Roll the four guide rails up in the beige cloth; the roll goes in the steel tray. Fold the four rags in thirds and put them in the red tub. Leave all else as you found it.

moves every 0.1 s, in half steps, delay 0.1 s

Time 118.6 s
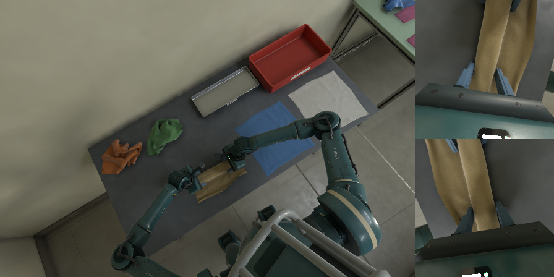C572 R497782304470594485455500590048e585709323 L467781289530594515545500411047e416714216

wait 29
R500500500500500500490 L500500500500500500490
R500500500500500500490
R500500500500500500490
L501500497500500500497
hold
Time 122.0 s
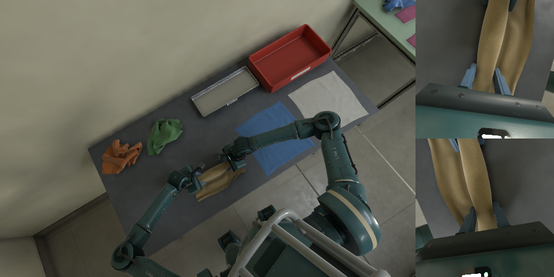C572 R497782304470594485455500590036e585709323 L467781289530594515545500411034e416714216

hold
L500502500
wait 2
L500500500500500500503
hold
L500500500500500500497
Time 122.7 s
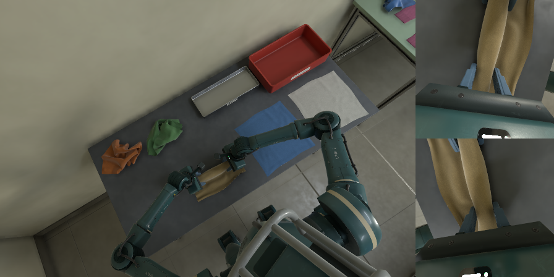C572 R497782304470594485455500590036e585709323 L467781289530594515545500411037e416714216

hold
hold
L500500500500500500496
L500500500500500500509
hold
hold
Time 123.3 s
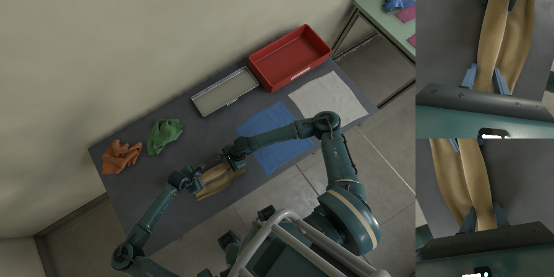C572 R497782304470594485455500590036e585709323 L467781289530594515545500411036e416714216

hold
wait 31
R502500499500500500490 L500500500500500500490
R502500499500500500490 L500500500500500500490
R500500500500500500490 L500500500500500500490
R500500500500500500490 L500500500500500500490
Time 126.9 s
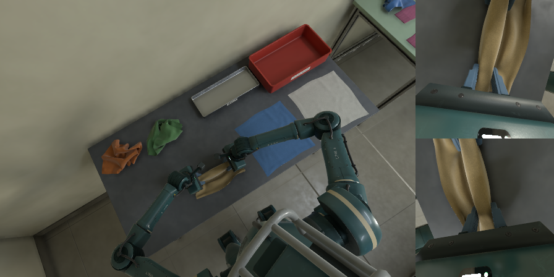C572 R498782304470594484455500589028e585709323 L467781289530594515545500411028e416714216

R498500501500500500490 L500500500500500500490
R499500503500500500490 L500500500499502498490
hold
hold
hold
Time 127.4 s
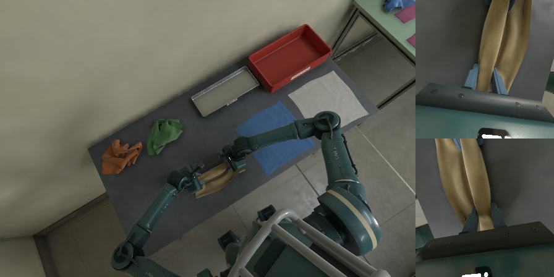C572 R497782304470594484455501589027e585709323 L467781289531594515545500411028e416714216

hold
hold
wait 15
R500502500 L501500497500500500500
hold
hold
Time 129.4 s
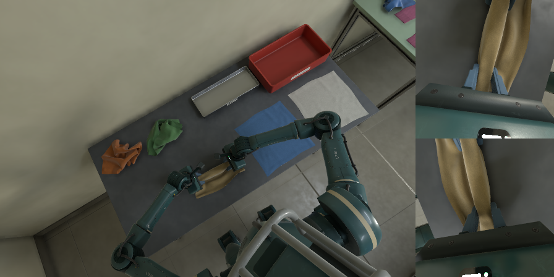C572 R497781304470594484455501589027e585708323 L467781289530594516545500411027e416714216

hold
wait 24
R499498503503502501500 L502496499500502500500
R499494503 L502490499
R499486503 L500484500503500501500
R499478503504500502500 L500478500503500501500
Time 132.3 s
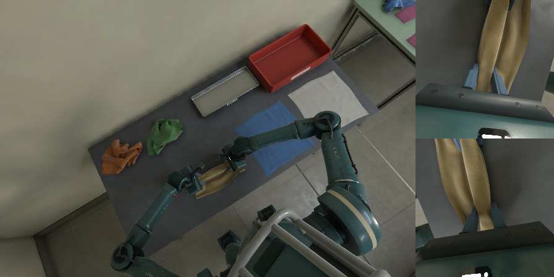C572 R498781304470594484455500589027e585708323 L467780289530594516545500411027e416714215

R498476504507500503500 L500476500504500502500e493484497
R498478501 L500476500504500502490e493484497
R497478502504498502491 L498478504504500502491e494486499
R496474505507498503491 L498474504506498501492
R496470509510498505492 L498470504509498504492
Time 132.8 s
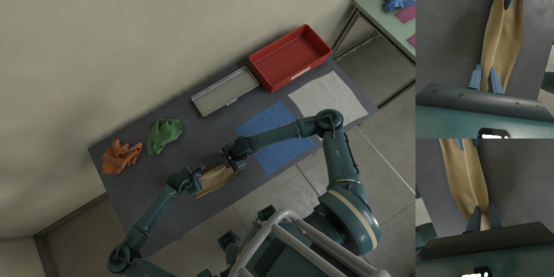C572 R497776304468594488454496589016e586706324 L467775289528594520546505411016e415710215

R495468510511498507492 L497466507510498505492
R492468514511496507492 L495466508513498506492
R492468517513496506500e503476505 L495466508513498506500
R492468514514496508500 L495464508513496506500
R492468514514496508500 L497466507513496506500
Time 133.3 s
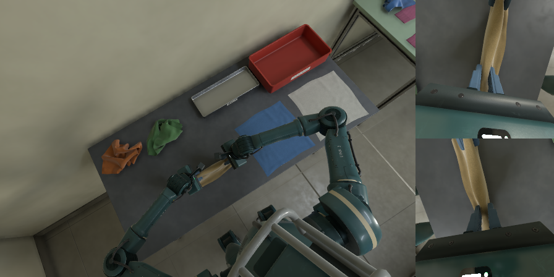C572 R495768307463593496452485586015e587702325 L465767291522593530548516414016e413707212

R494474513511498507500 L497470507512498504500
R494478513510498505500 L496476505510498505500
R496482509508500505500 L498482504508500505500
R497488507507500503500 L498488501504500502500
hold
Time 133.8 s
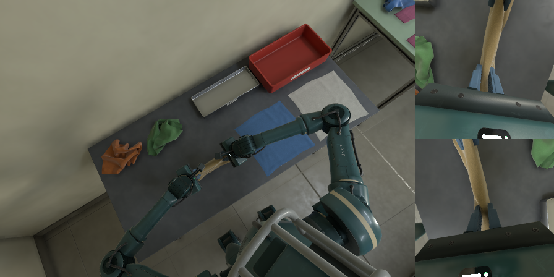C572 R494762310458591503450474583015e589699325 L464761293516591539550527418016e412705211

hold
R501498502
hold
hold
hold
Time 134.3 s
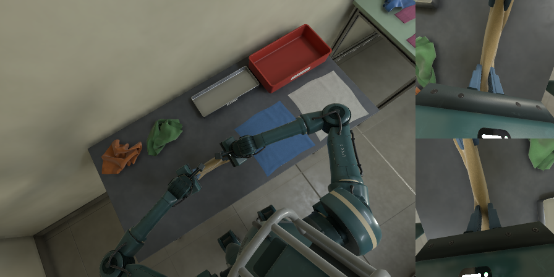C572 R493761310457590504450473582015e589698325 L464760293515590540550527418016e412705211

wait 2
B500498500
B501496500
B501495500
L502498499 B502494500
B502493500
B502492500
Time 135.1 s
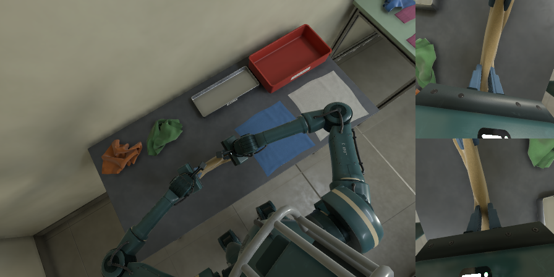C572 R495761312457590504450473582015e590698326 L466760295515590540550527418016e413705212

B502492500
B503491500
B503490500
B503490500
B503490500
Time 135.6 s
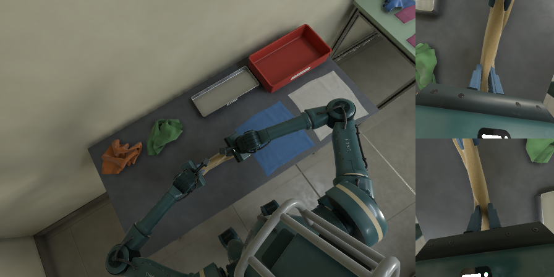C572 R498761315458590505450472582015e593698330 L469760298515590540550527418016e417705216

B503490500
B503490500
B503490500
B503491500
B502492500
